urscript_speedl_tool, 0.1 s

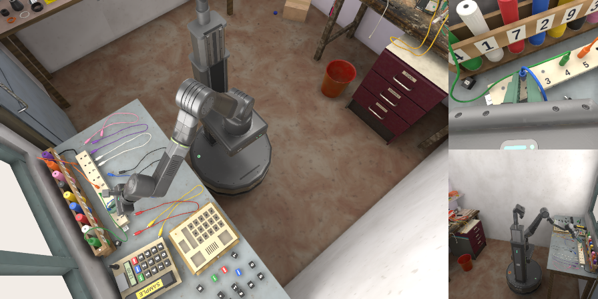R -464 1091 241, -68 71 -21, -31 -2 95, 10. Base. Camera 1155, -2 91 41, 100 2 0

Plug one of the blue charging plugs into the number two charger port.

speedl(in_tool([-0.014, 0.000, 0.021, 0.00, 0.00, 0.00]), a=5)
rq_move(255)
set_base([0.000, 0.000, 0.00])
